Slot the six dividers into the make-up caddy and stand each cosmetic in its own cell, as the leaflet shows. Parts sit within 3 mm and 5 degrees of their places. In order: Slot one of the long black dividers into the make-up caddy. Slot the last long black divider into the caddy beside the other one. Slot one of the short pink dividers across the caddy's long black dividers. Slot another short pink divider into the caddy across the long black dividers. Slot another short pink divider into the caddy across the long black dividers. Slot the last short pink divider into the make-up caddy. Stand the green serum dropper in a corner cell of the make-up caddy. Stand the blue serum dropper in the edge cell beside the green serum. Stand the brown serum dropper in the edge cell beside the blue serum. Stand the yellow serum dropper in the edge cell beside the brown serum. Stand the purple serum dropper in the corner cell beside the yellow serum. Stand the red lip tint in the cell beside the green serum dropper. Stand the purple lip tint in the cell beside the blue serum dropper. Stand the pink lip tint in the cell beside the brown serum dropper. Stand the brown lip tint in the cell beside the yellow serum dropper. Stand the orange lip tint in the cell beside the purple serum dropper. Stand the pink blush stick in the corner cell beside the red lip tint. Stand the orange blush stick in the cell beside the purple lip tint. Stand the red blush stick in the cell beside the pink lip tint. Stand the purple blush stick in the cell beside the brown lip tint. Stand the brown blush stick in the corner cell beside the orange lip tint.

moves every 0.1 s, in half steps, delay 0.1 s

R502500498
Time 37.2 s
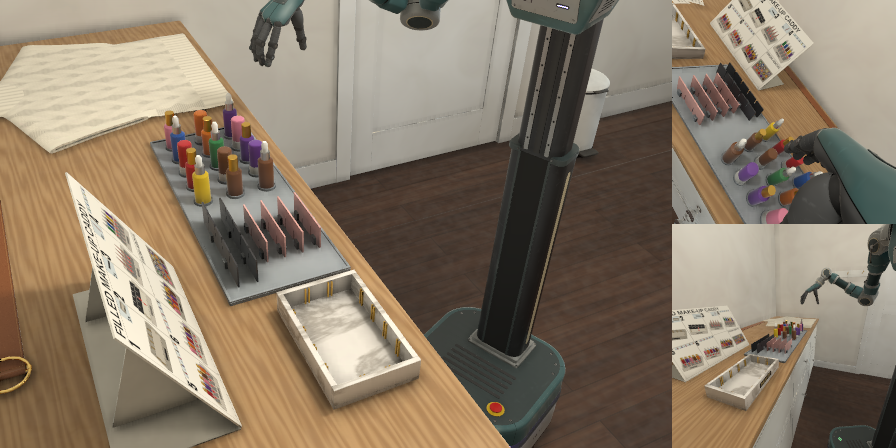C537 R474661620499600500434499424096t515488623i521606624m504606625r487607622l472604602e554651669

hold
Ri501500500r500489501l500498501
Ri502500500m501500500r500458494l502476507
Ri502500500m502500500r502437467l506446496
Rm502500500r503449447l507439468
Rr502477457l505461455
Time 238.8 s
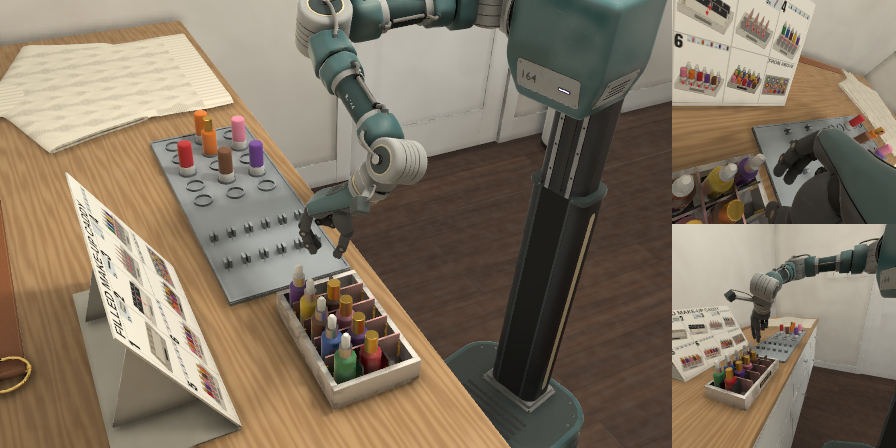C537 R496692492499600499408499540026t515527624i523567625m506567625r490541566l478539560e495617556

R448494599e474482602
R450498599e482482606
R450500601e488488608
R448500601e494494612
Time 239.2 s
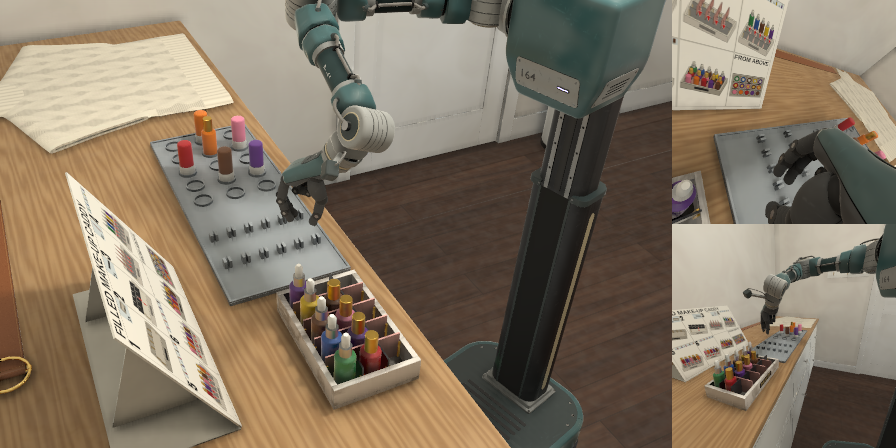C537 R486692512499600499408500540026t515527624i523567625m506567625r490541566l478539560e491614577

R448500601502502498500
R448500601
R448500603
R448498601e526494608
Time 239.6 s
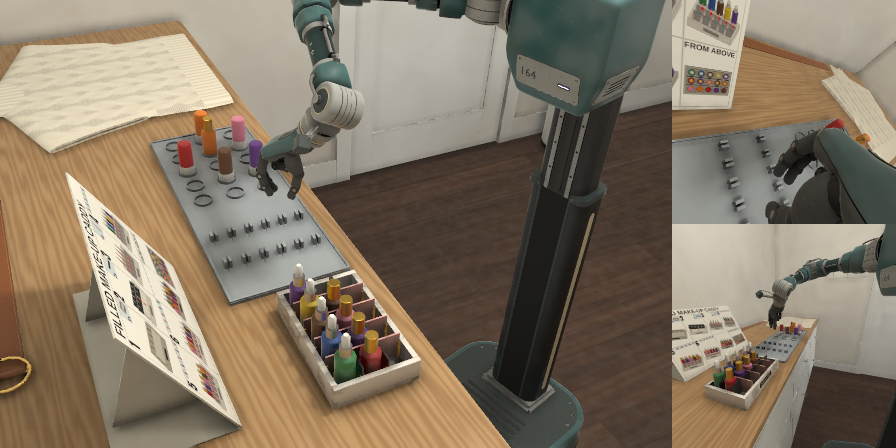C537 R475692533500600500409500541026t515527624i523567625m506567625r490541566l478539560e493614600

R450498601
R450498601
R448498601
R448498601
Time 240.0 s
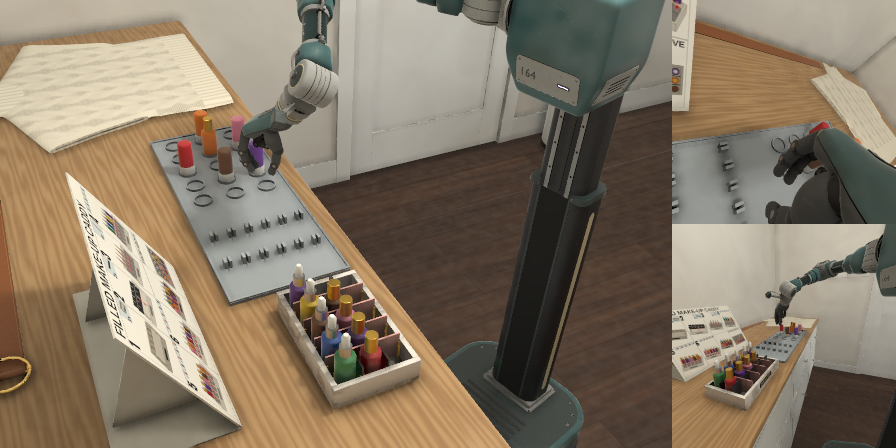C537 R464692554500600500409500540026t515527624i523567625m506567625r490541566l478539560e500614620

R448498601500500500500
R448498601
R450498601
R450498601
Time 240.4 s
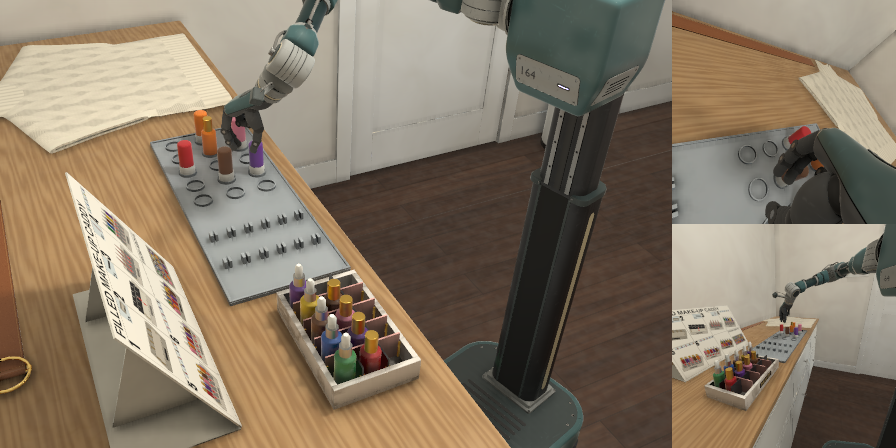C537 R453692574500600499409501540026t515527624i523567625m506567625r490541566l478539560e510615635

R450498601
R450498601500500500500
R450500601
R448498601e530510526
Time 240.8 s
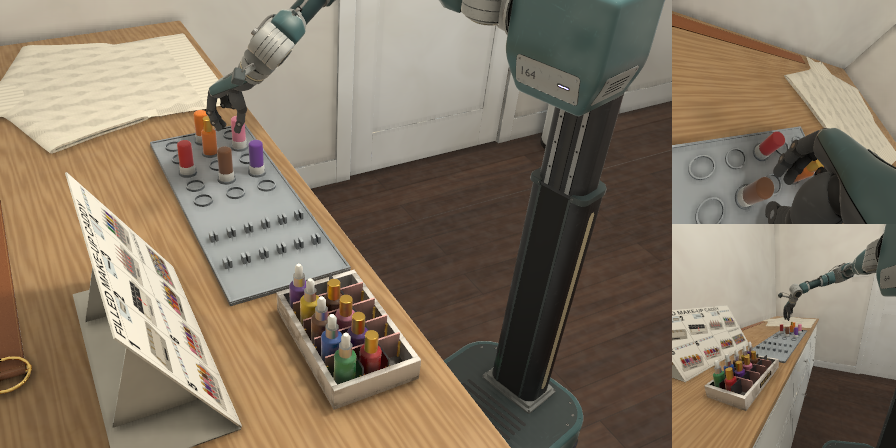C537 R442692595501600499408501540026t515527624i523567625m506567625r490541566l478539560e518616644

R448498601e526510520
R450504599e518508512
R452512597e506502504
R461528583t500499500m500501500e496500494
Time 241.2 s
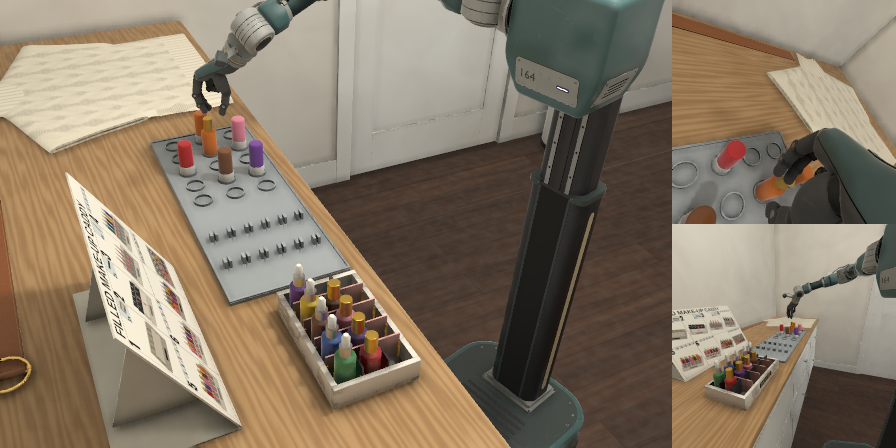C537 R431693615501600499408501540026t515527624i523567625m506567625r490541566l478539560e522617647

R471542560
R485540532
hold
hold
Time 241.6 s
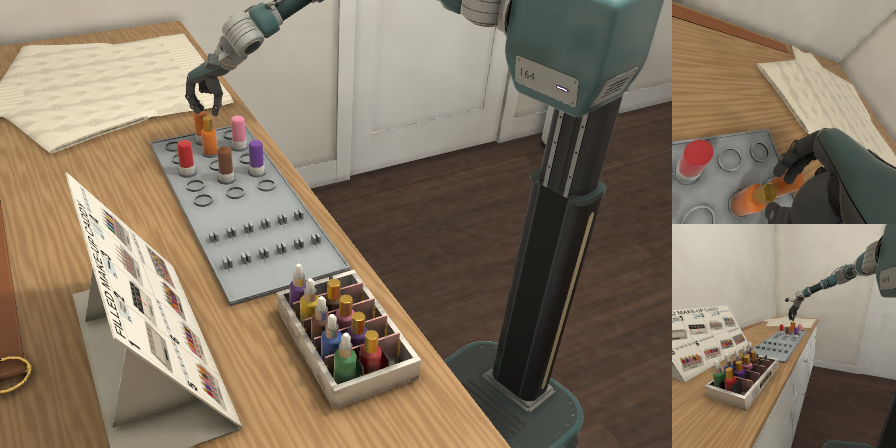C537 R427700624500600499408501540027t515526624i523567625m506568626r490541566l478539560e520617646

R504498498
hold
R504502500
R504510500
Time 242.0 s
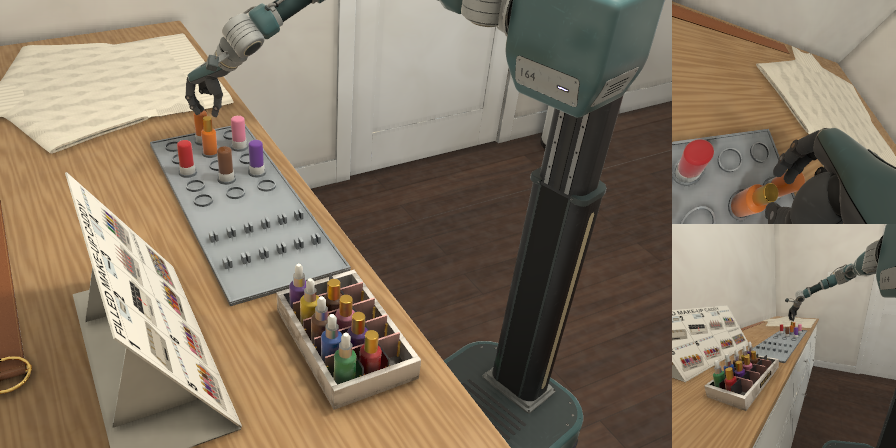C537 R427700624500600499408500540027t515526624i523567625m506568626r490541566l478539560e520617645

R504520500
R502526498
R504526498t500503500i500498500m500497500
R504520498t500505500i500496500m500495500
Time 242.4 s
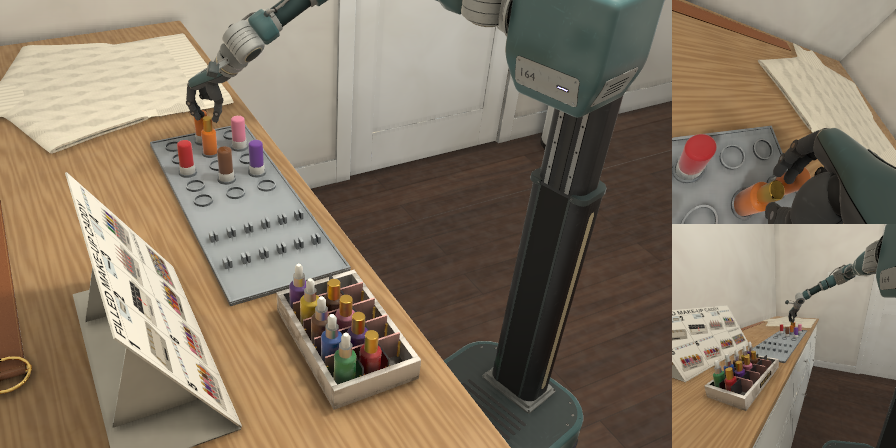C537 R427705624500600499409501540026t515526624i523567625m506568626r490541566l478539560e518617644

R504510500t500505500m500495500
R502502500500500500500t500505500i500496500m500494500
Rt500504500i500496500m500494500
Rt500499500m500494500
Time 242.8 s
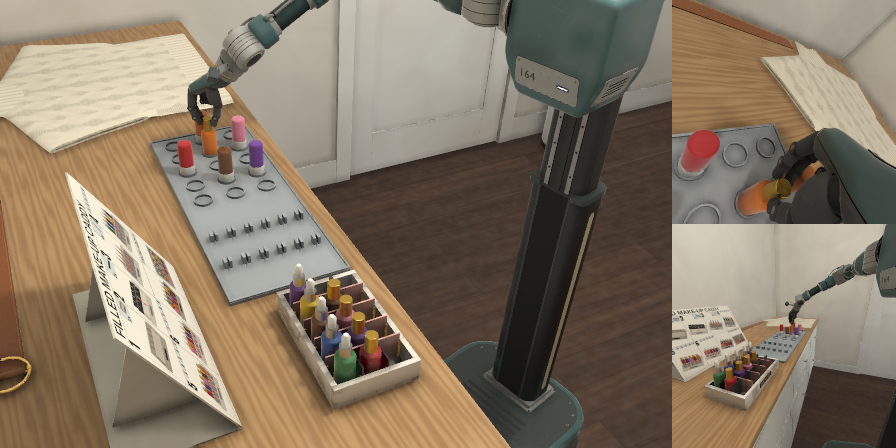C537 R427707624500600499409501540017t515530625i524563625m506561626r490541566l478539560e517617643

Rt500504499i500500499m500498499
Rt501510497i500498499m500497498r500500499l501500499
R504486498t502517495i499497499m500496497r500500497l501500497
R506462498i499494499m500493497
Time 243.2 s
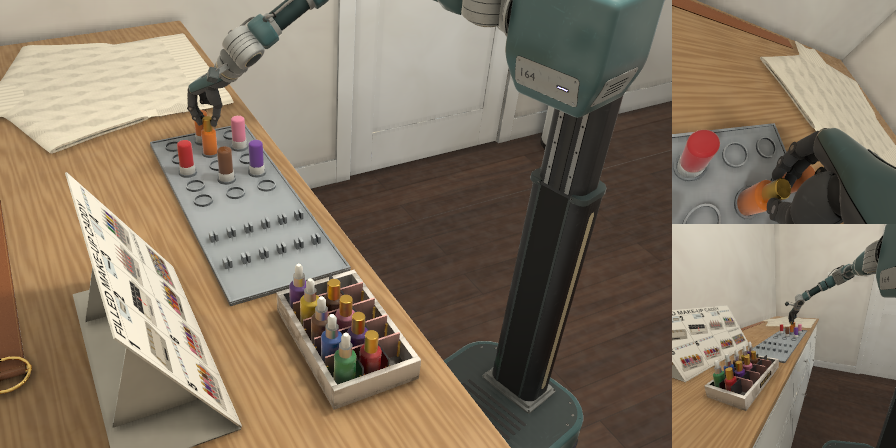C537 R427706624501600499409501540015t515532624i524563625m506561626r490541565l479539559e517617643

R510432488t501514496i499493498m500492496r500500497l501501497
R520412470r500500497l501501497
R533412445
R543428423500500498500m499492497r500500497l500500498
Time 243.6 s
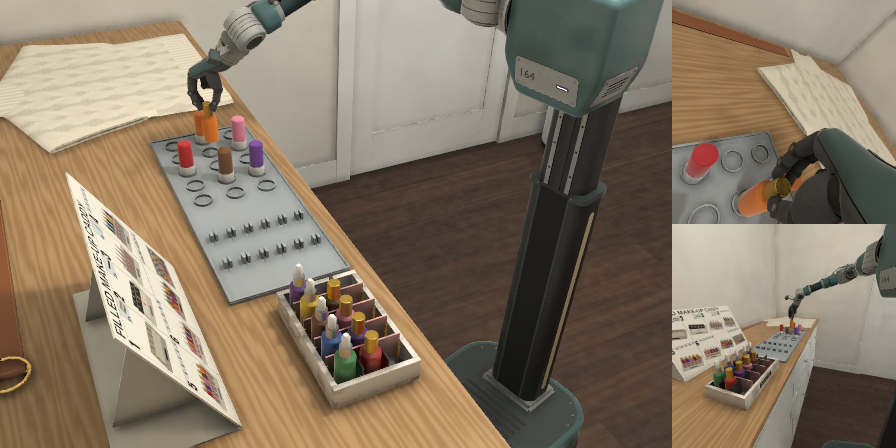C537 R430691618500600499409500540014t515532624i524562625m507561625r490541561l479540555e523617648

R550448407r500501497l500500498
R554466401
R556478397r500501497l500501498
R558488395
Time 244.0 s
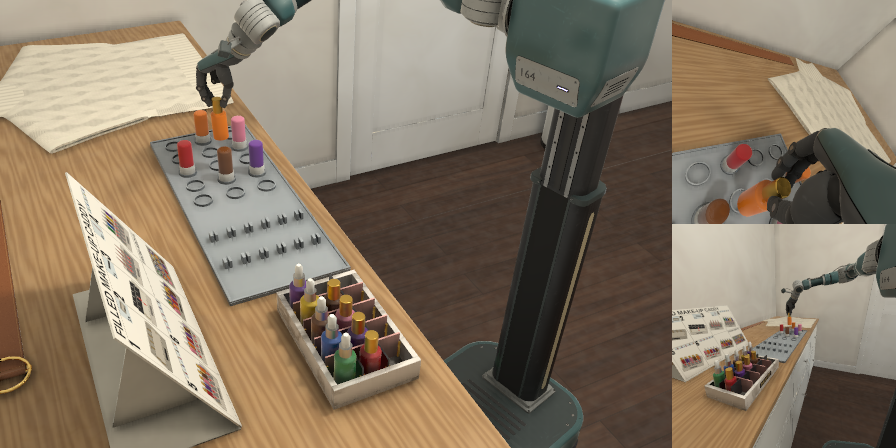C537 R440683599501600499409501540014t515532624i524562625m506561625r490541558l479540553e521616647

R560494393
R560496393r500501499l500501499
R558498395
R558498395
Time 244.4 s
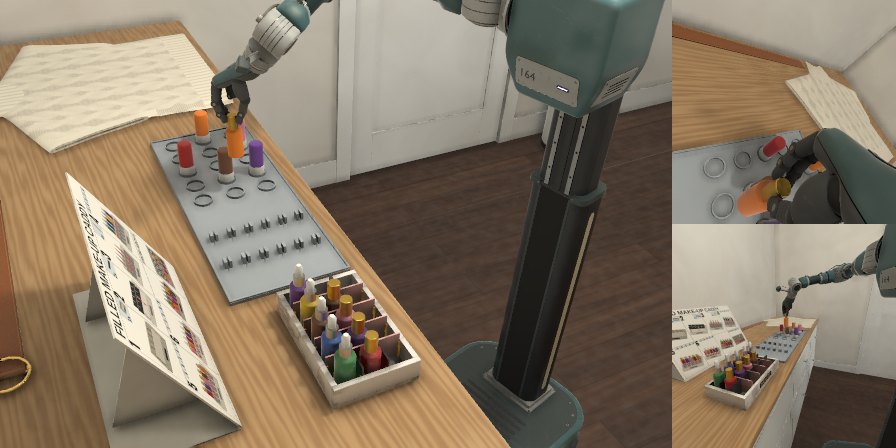C537 R451682578501600499409501540014t515532624i524562625m506561625r490542556l478541551e513616639

R558498395500500500500
R560498395
R560500395
R560498395
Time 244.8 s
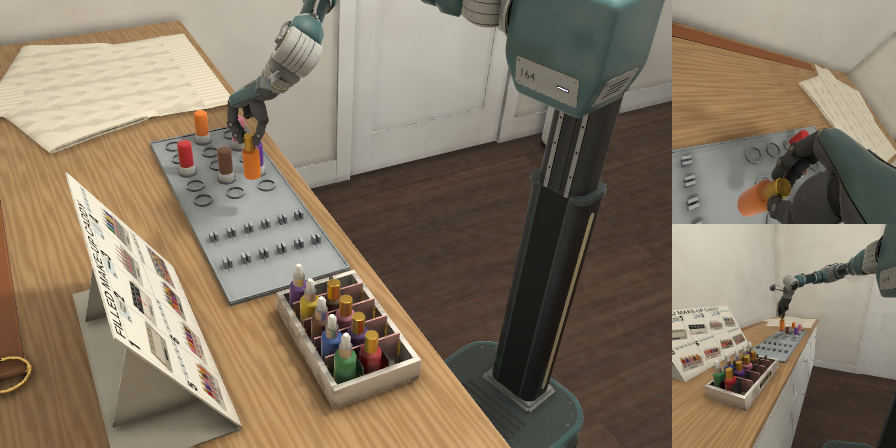C537 R462683557501600500409501541014t515532624i524562625m506561625r490542556l478542551e503617626

R558498395
R560498395
R558498395
R560498395
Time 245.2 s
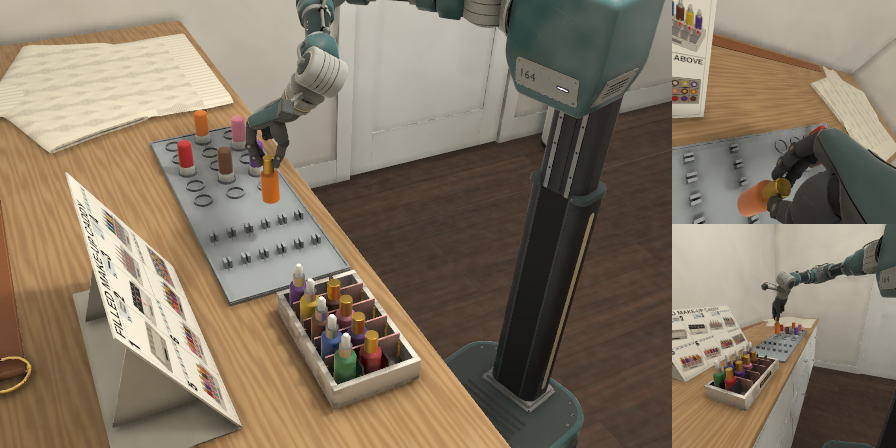C537 R473682535501600500409501541014t515532624i524562625m506561625r490542556l478542551e494619606

R560500395
R560498395
R558498395
R558498395
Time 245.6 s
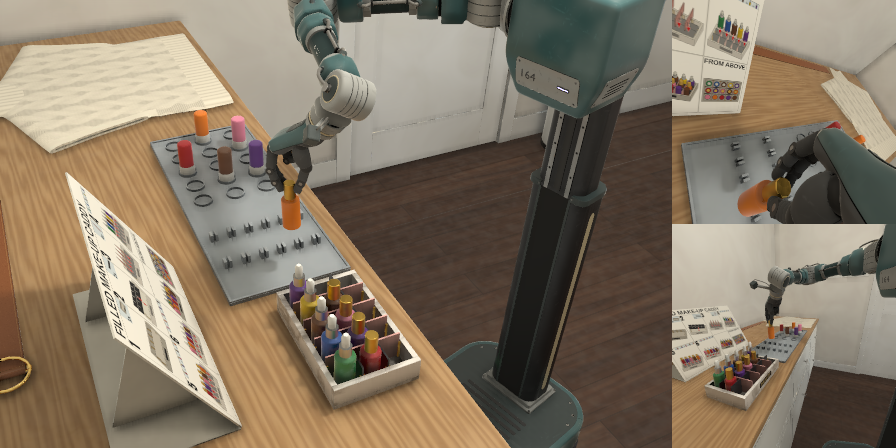C537 R485683514501600500409501541014t515532624i524562625m506561625r490542556l478542551e491622583

R560504397
R560514399t500513496m500493497r500501500
R551528413e520434386
R537544437
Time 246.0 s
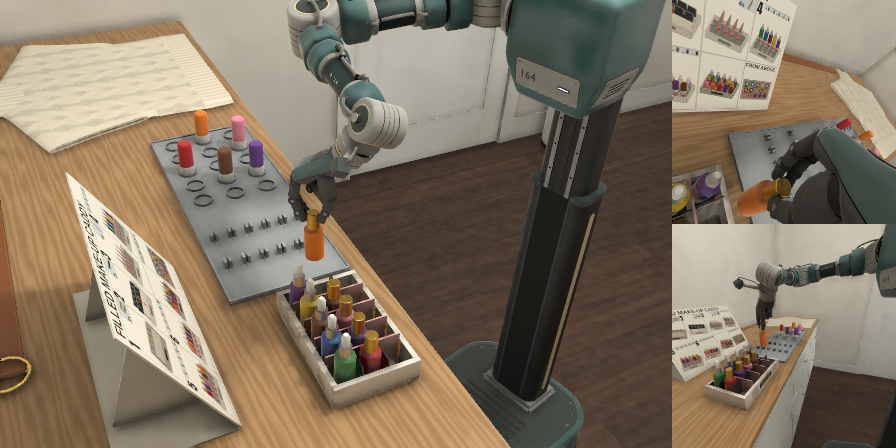C537 R496686493502600500408502540014t515532624i524562625m506561625r490543556l478542551e494622560

R517536466
hold
R500504500
hold
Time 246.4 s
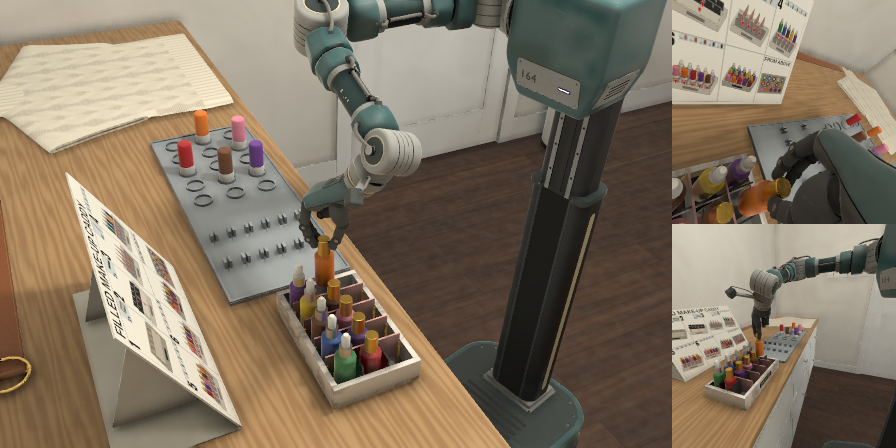C537 R498691489502600500409502541014t515532624i524562625m506561625r490543556l478542551e495619554

hold
hold
hold
R506500500498498504500
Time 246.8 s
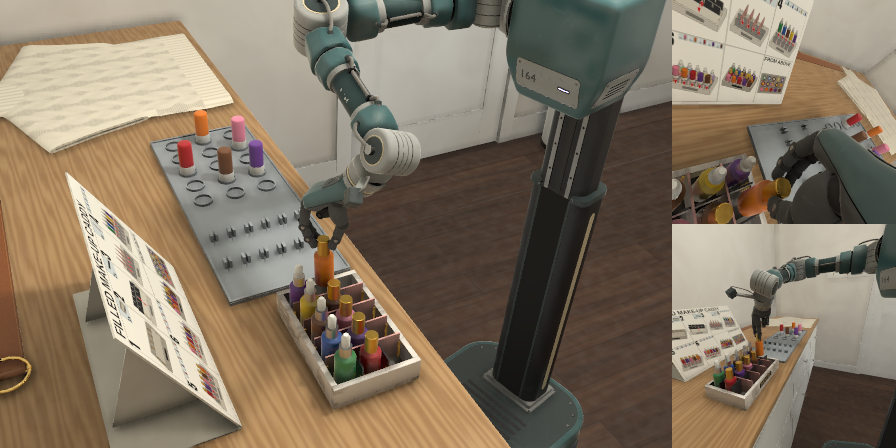C537 R498691489502600500409502541014t515532624i524562625m506561625r490543556l478542551e495619554

R508504498498498506500
R506510498
R504518498500500502500
R502528500
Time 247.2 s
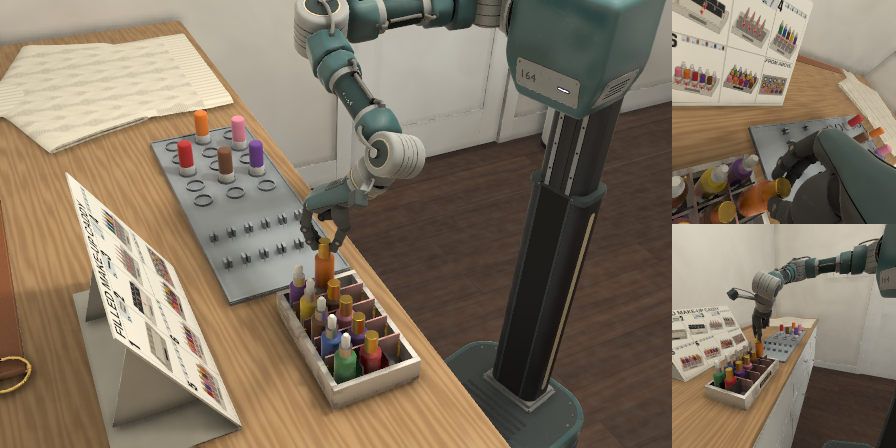C537 R498694489499600499408500540014t515532624i524562625m506561625r490543556l478542551e496620553

R502538502
R502544502
R502546500e506524492
R502540500e506518490
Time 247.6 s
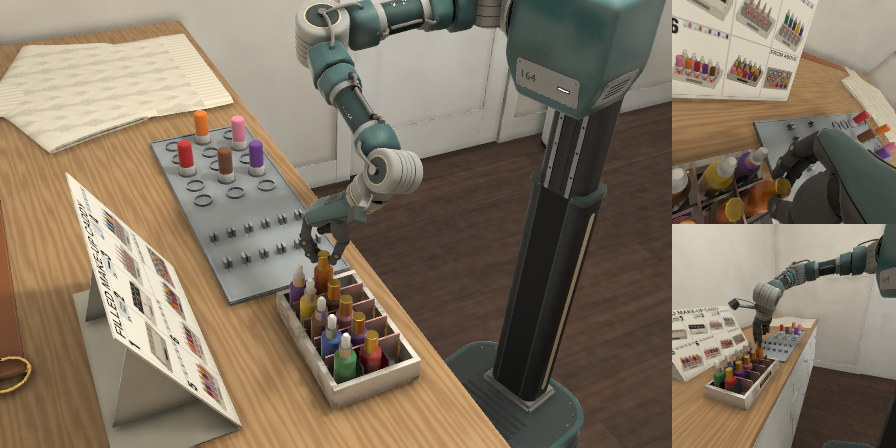C537 R498702489499600499408500540014t515532624i524562625m506561625r490543556l478542551e496625552

R502528498
R504518500
R504512500
hold
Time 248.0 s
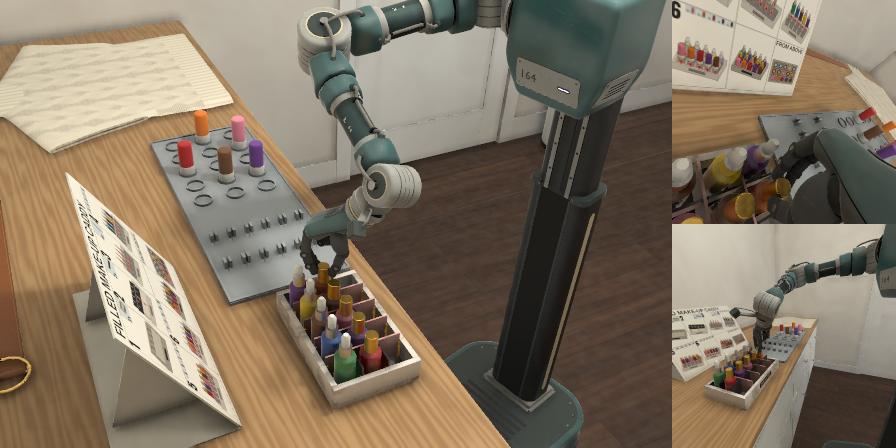C537 R498707489499600499408500540014t515532624i524562625m506561625r490543556l478542551e497628551

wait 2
R502500500t500507498i499497499m500496498
Rt500499500i500499500m500499500
Ri500501500m500501500
Rt500499500i500502500m500502500
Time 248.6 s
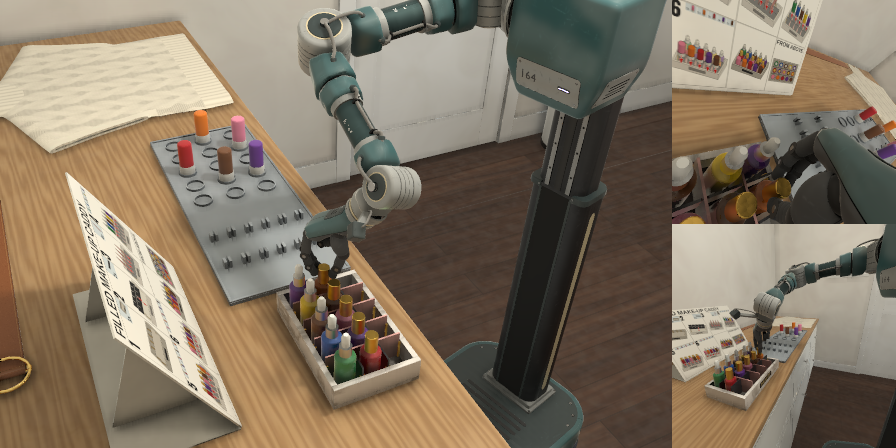C537 R498707489499600499408500540017t515530624i524563625m506562626r490543556l478542551e497628551

Rt500499500i500503500m500503500
Rt500498500i500503500m500503500
Rt500496500i500503500m500503500
Rt500497500i500501500m500503500r500500501l500500501
Rr500498503l500499504
Ri500501500r500497504l500499503
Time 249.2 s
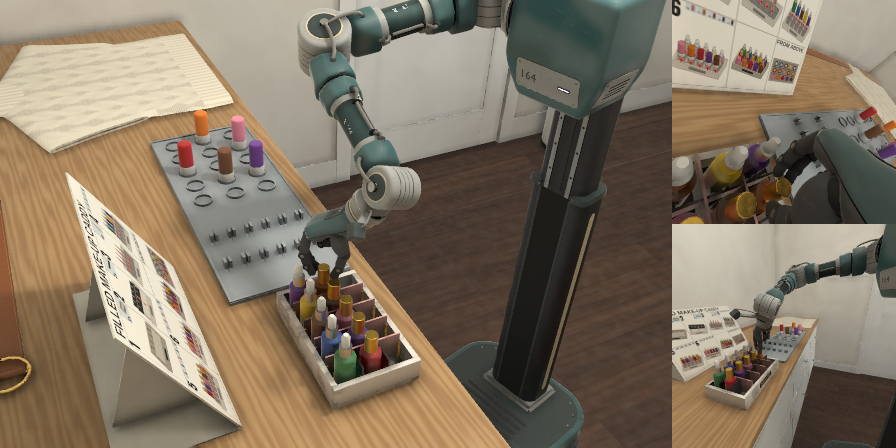C537 R498707489499600499408500540025t515527624i524566625m506566626r490543557l478542551e497628551

Ri500501500r500498507l501498505
Rl500500503
Rl500500503
Rr500500502l500500502
